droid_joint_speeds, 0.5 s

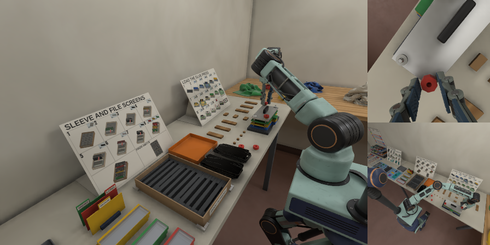R joints 28 62 -70 63 57 87 131, 362 -528 931, 0 0 -100, 59 81 0, 31. Torso joints 280. Base. Camera 81 680 1360, 55 -71 -44, -80 -59 -5

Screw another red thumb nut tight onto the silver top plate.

[0.03, -0.07, 0.14, 0.00, -0.13, -0.06, -0.79, 0.72, 0.000, 0.000, 0.000, 0.000]
